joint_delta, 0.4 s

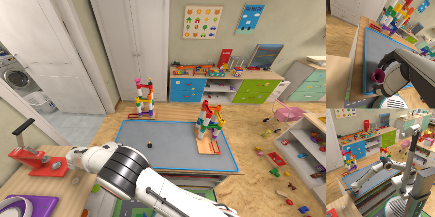R joints -85 55 75 -63 75 100, 249 642 830, 0 -1 -100, 98 -22 0, 70, tips 21 21 177, 34 112 178, 9 112 178, -14 57 94, -30 55 85. Torso joints 557. Base. Camera 19 187 1633, 70 24 -68, 32 -95 0

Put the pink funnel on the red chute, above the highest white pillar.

R500515498499485517477t500514500i500489500m500487500r500501500l501500500 B500500500
